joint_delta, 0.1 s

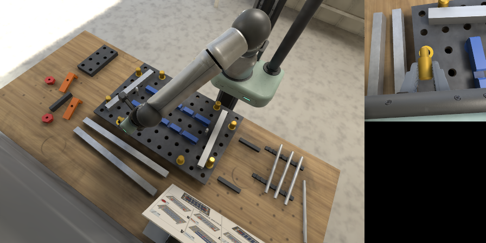R joints -11 44 -32 92 -20 43 95, 594 -241 89, -1 -59 -81, -100 5 -2, 22. Torso joints 520. Base. Camera 838 110 807, -45 -21 -87, -52 85 7

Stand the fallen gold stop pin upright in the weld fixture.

R575464562494563501428478 B500500500
